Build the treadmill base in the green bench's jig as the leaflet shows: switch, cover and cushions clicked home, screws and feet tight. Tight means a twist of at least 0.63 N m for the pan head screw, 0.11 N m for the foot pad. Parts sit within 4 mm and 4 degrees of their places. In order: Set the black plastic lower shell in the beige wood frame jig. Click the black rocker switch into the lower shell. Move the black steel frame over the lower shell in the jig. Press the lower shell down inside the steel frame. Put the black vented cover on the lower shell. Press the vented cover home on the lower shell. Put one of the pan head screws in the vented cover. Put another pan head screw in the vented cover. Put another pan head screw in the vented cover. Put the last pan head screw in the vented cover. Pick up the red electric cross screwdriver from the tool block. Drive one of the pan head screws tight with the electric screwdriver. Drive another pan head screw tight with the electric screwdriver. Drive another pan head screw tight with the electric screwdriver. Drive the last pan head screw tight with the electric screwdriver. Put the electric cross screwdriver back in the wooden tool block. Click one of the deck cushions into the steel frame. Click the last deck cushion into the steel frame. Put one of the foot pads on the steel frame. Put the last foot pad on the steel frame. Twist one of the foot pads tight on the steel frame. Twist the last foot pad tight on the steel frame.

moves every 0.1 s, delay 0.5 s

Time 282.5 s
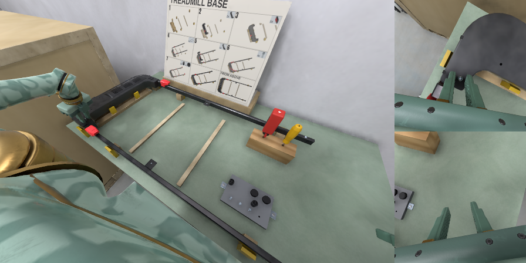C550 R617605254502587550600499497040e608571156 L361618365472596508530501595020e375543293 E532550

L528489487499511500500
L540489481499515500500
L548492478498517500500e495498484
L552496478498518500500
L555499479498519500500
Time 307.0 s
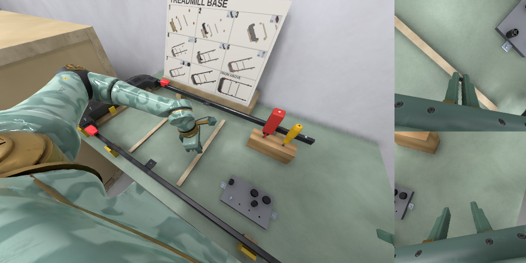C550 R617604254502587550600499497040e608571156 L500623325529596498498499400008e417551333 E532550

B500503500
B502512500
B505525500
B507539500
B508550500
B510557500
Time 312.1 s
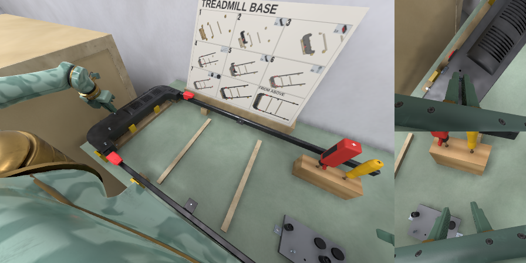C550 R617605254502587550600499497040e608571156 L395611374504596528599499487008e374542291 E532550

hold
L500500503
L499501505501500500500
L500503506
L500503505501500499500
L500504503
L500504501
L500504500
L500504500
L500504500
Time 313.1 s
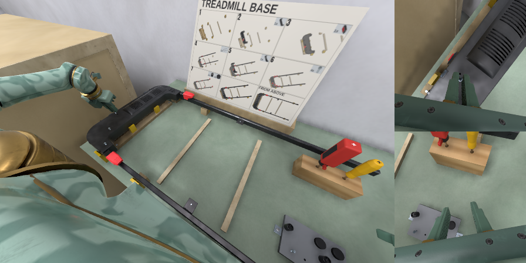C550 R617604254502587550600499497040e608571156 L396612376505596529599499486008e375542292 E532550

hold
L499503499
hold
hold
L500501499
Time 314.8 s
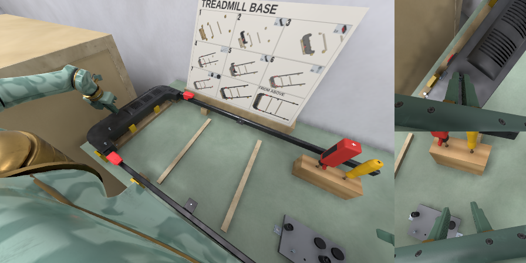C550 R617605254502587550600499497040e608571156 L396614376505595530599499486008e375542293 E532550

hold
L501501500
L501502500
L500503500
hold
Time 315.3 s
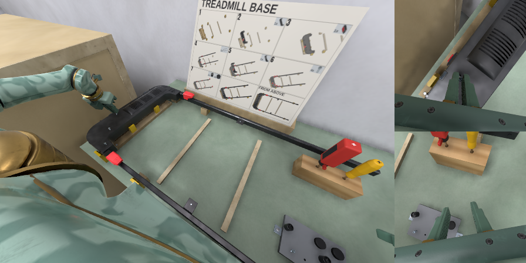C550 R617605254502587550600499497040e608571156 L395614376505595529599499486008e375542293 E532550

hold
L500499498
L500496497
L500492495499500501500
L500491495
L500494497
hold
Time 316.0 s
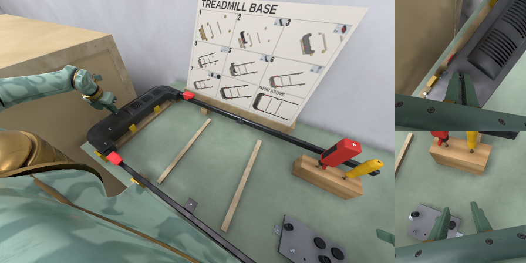C550 R617605254502587550600499497040e608571156 L395614376505595530599499486008e375542293 E532550

hold
L500500501
L500501503501500499500
L501503505
L501504506501500499500
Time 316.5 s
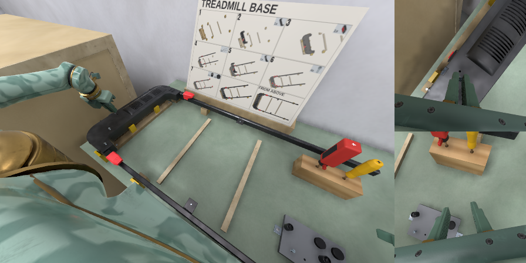C550 R617604254502587550600499497040e608571156 L395612374504596528599500486008e374541291 E532550

L500504504
L500504501501500500500
L500504500
L500504500
L500504500
hold
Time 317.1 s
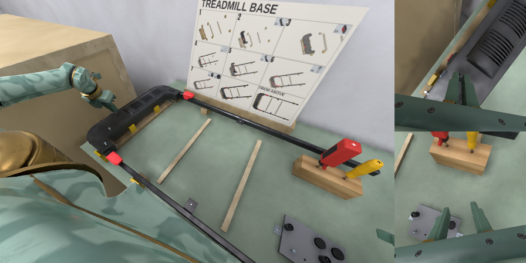C550 R617604254502587550600499497040e608571156 L396613376505595529599499486008e375542293 E532550

L500501499
hold
hold
hold
L499502500
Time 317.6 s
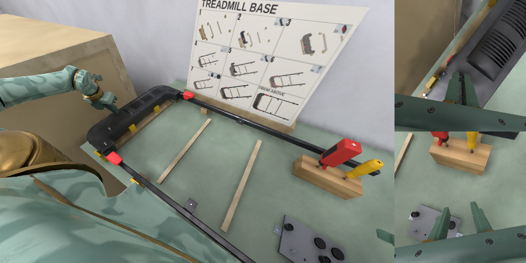C550 R617604254502587550600499497040e608571156 L396615377505595530599499486008e375542293 E532550

L499505500
L500507500
L500506500
hold
L500501499
hold
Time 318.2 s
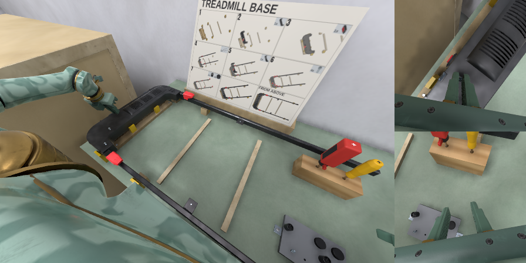C550 R617604254502587550600499497040e608571156 L396616377505595530599499486008e375542293 E532550

hold
L500500500500500500512
hold
hold
hold
hold
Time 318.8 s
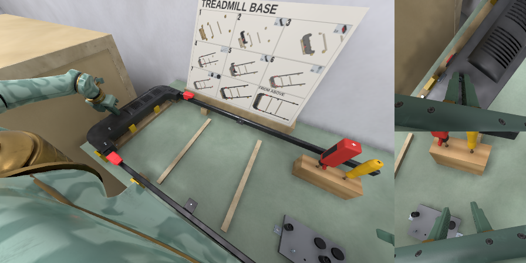C550 R617605254502587550600499497040e608571156 L396618377505595530599499486008e375542294 E532550

hold
L500497499
L499493498
L499489496
L500487495e496502491
L506488494
L513490493
L525490489
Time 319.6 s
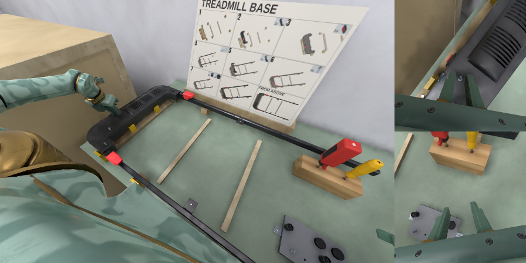C550 R617605254502587550600499497040e608571156 L396618376505595530599499486020e375542294 E532550

L535489484
L544492480
L547497478
L546505479e503503508
L541510481
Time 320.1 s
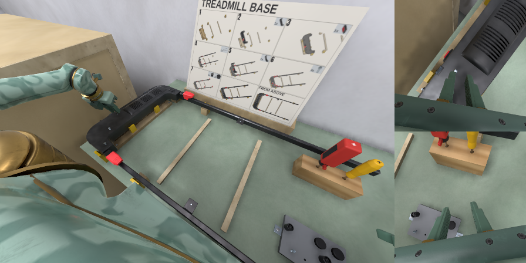C550 R617604254502587550600499497040e608571156 L399612373505595530599499486020e374542290 E532550

L531510486
L520508491
L510505495
hold
hold
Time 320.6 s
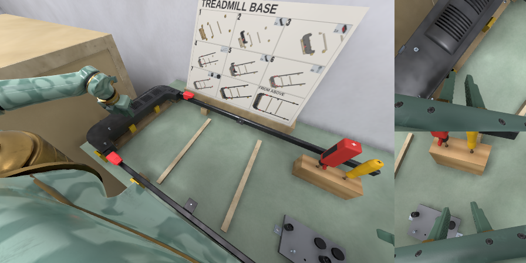C550 R616604254502587550600499497040e608571156 L421610363505595530599499487020e374541291 E532550

L499500500500500499500
hold
hold
L500499500
B500502494
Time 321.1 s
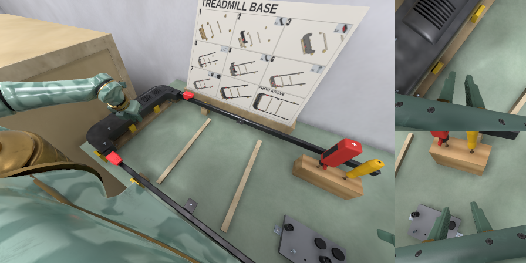C550 R616604254502587550600499497040e608571155 L429613360505595530599499486020e376541295 E532550

B499503483
B498505470
B498507458
B498510447
B498511437
B497512429
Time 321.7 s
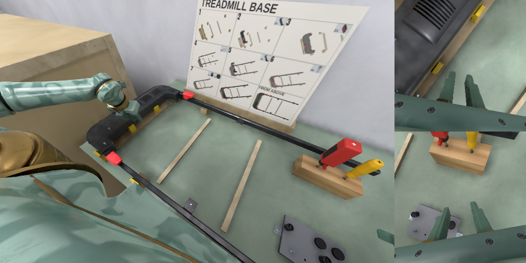C550 R616604254502587550600499497040e608571156 L428613360506595530599498486020e375541295 E532550

B497513424
B497514421
B497514419
L500500500 B496514420
B496513423
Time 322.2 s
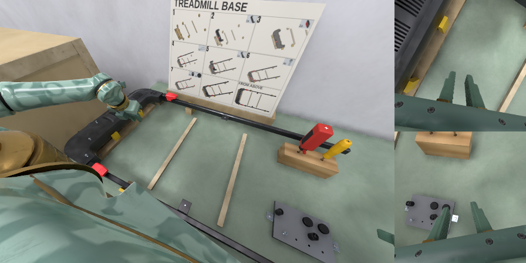C550 R616604254502587550600499497040e606571153 L429613360506595530599498486020e377542297 E532550

B497512428
B498511436
B498510445
B498508455
B498506467
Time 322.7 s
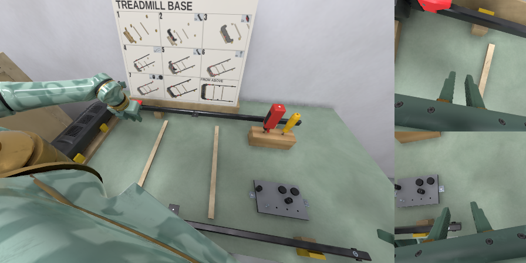C550 R616604254502587550600499497040e608571155 L429613360506595530599498486020e376541294 E532550

B499503480
hold
hold
hold
hold
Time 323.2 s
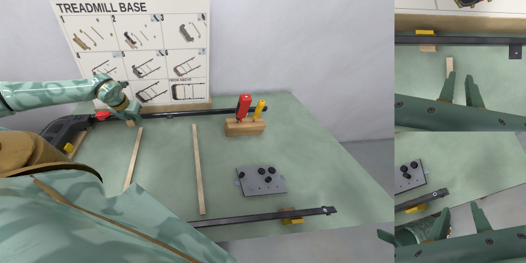C550 R616604254502587550600499497040e608571155 L429613360506595530599498486020e376541295 E532550

L508501499500503500500
L519502499500506500500
L534504498500511500500
L546505497500515500500
L555506496500518501500
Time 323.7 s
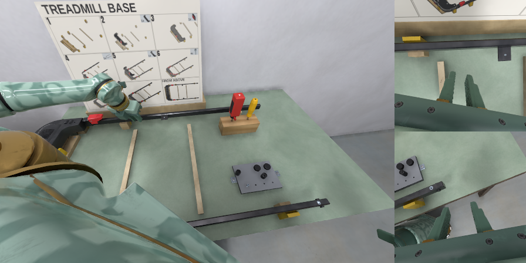C550 R616604254502587550600499497040e608571156 L429613360506595530599498486020e376541295 E532550

L558506494500520501500
L559506490500521500500
L558506486500520500500
L557505483500520500500e533503532
L556505481500520500500
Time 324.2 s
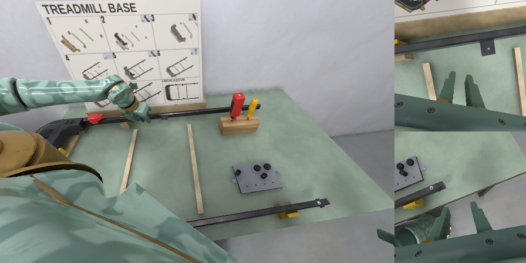C550 R616604254502587550600499497040e608571156 L441615359510595529596499472020e380542302 E532550

L556504480500520500500
L555505478500520500500
L553505474500520500500
L550505470499519499500
L547505465499519499500e542504516
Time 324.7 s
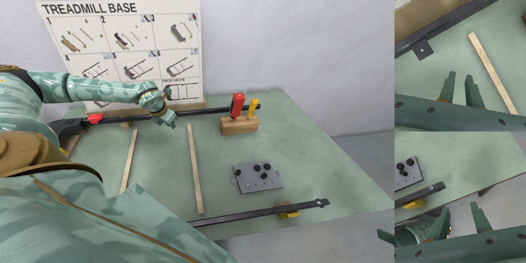C550 R616604254502587550600499497040e608571156 L471618353518595524580500440020e395545320 E532550

L545505461500520500500
L544504459500520500500
L543505458500520500500
L542505458500520500500
L541505457500520500500
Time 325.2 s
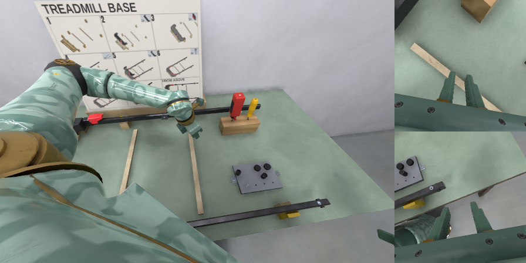C550 R616604253502587550600499497040e608571155 L499621341525596516554500416020e416547333 E532550

L539505456499519499500e549505499
L538505454499519499500
L535505456500519500500
L532505459500518500500
L524504469500513500500
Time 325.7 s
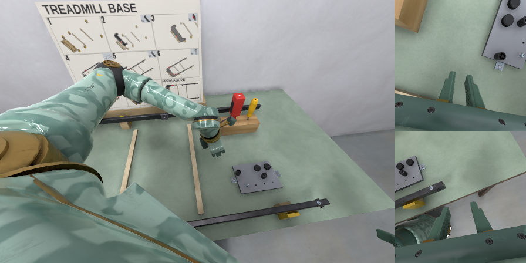C550 R616604254502587550600499497040e608571155 L522624320528596506521500402020e441551339 E532550

L516502479499508499500
L507501490499504499500
hold
hold
hold
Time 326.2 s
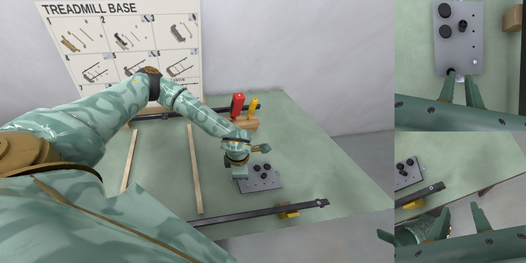C550 R616604254502587550600499497040e608571156 L541627298528596496487500401020e467554336 E532550

L501504500501500500500
L503509499
L505514499
L505517499
L504515499
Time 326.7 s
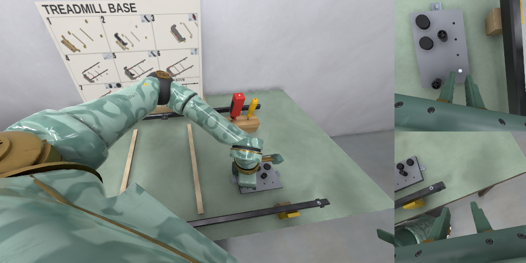C550 R616604254502587550600499497040e608571156 L545628292528596493479499402020e472555334 E532550

L503510499
L501505499
hold
hold
L500499500500500500480
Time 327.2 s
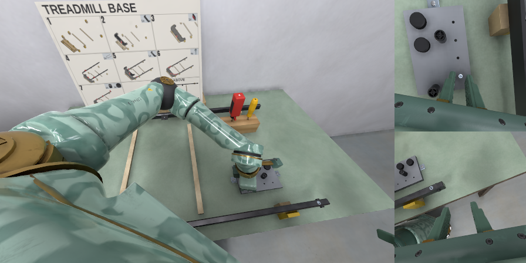C550 R616604254502587550600499497040e608571156 L547634292528596494479500402020e474558333 E532550

hold
hold
hold
hold
hold
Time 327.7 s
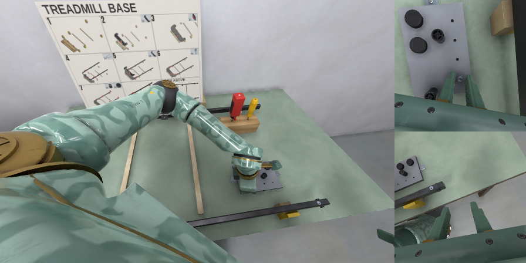C550 R616604254502587550600499497040e608571156 L548636292528596494479500402020e475560332 E532550

L500495500
L499490500
L499485500
L500482500
L500481503500497500500
L499480507500494500500
L497471513500490500500
L496460518500485500500
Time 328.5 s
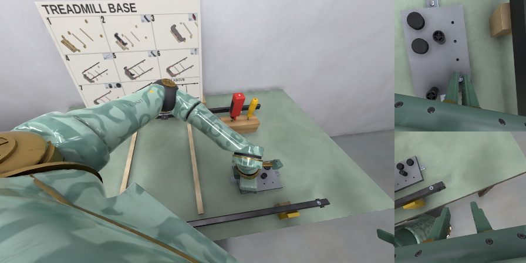C550 R616604254502587550600499497040e608571156 L548634292528596494479500402008e475559332 E532550

L492457523500482500500
L488461528500481500500
L482472535500481500500
L475484541500481500500
L469493545500480500500
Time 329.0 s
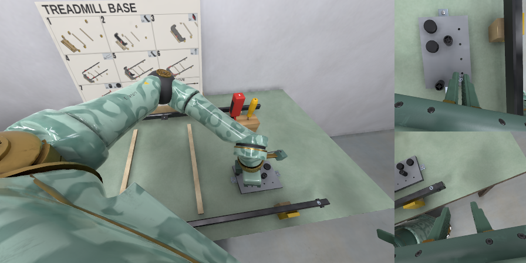C550 R616604254502587550600499497040e608571155 L547623295529596496487500401008e473553334 E532550

L466498547500480501500
L465500547500481501500
L465500547500481500500
L464500546500480500500e461496498
L461500543500480500500
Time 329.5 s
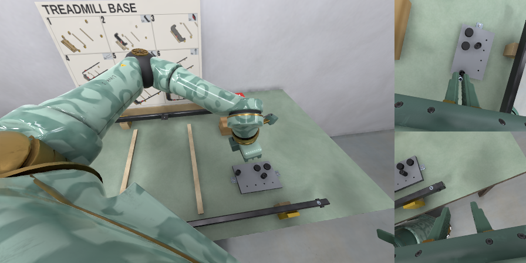C550 R616604254502587550600499497040e608571156 L541607308529596505517500402008e460543339 E532550

L456500536500480501500
L452500530500481501500
L448500524501481501500
L446500521501481500500
L445499520500480500500
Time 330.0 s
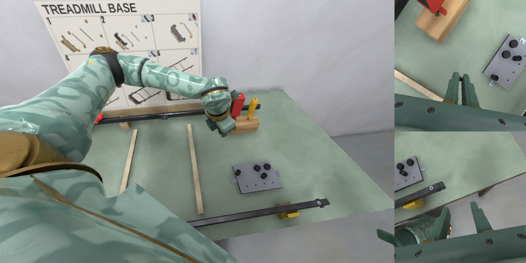C550 R616604254502587550600499497040e608571155 L522606335525596515553499415008e438542339 E532550

L444499520500480501500
L444500519500481501500
L444500519500481501500
L444500519500480500500
L444500519500480500500
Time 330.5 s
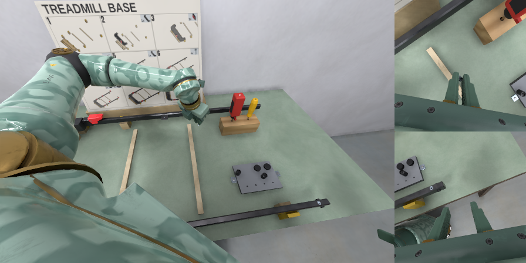C550 R616604254502587550600499497040e608571155 L497606350518596523579499439008e416542333 E532550

L444500517500481501500
L444500514500481501500
L444500507500481500500
L443500500500480500500
L443500493500480501500
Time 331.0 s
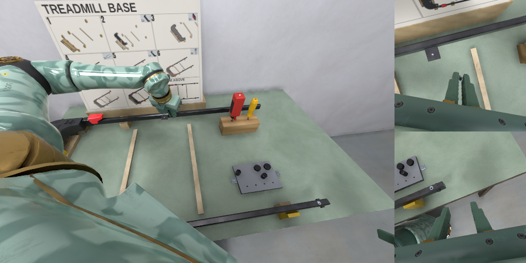C550 R616604254502587550600499497040e608571155 L471606360510596527594499467008e396542321 E532550

L443499488500481501500e477501465
L443499486500481501500e479503463
L442500486500481500500
L442500486500480500500
L442500487499480501500
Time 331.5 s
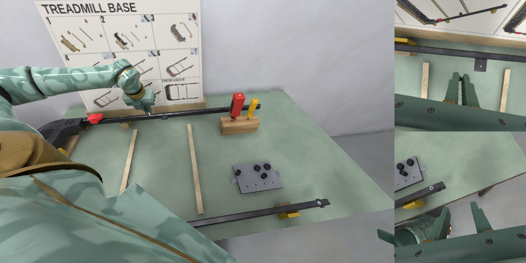C550 R616604254502587550600499497040e608571155 L439606366500596528600499505008e383542307 E532550

L443500490499481501500
L442500493500481501500e494502477
L441499497500480500500e496503483
L441499500500480500500e498503490
L442501502500481501500e499500495
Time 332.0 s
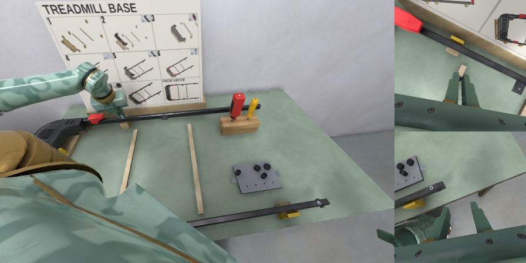C550 R617604254502587550600499497040e608571156 L409606360490596527592499539008e373542288 E532550

L444502503500481501500e500501500
L447506505500482501500e502503508
L453510507500483501500
L466510507500487501500
L478507506501492501500
